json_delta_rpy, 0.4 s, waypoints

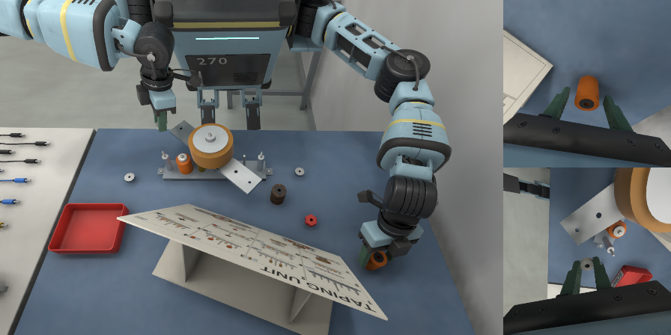R 361 -190 147, 9 -20 -98, 92 40 0, 22. L 724 323 43, 32 4 -95, -11 99 0, 62. Base. Camera 837 -9 652, -53 8 -84, 9 100 4

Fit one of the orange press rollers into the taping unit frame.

{"right": {"position": {"x": 0.0, "y": -0.1, "z": -0.1}, "grip": 0.00}, "left": {"position": {"x": 0.3, "y": 0.7, "z": 0.0}, "rotation": {"roll": 0.0, "pitch": -0.5, "yaw": 0.0}, "grip": 0.20}, "base": {"forward": 0.0, "left": 0.1, "turn_left": 0.0}}
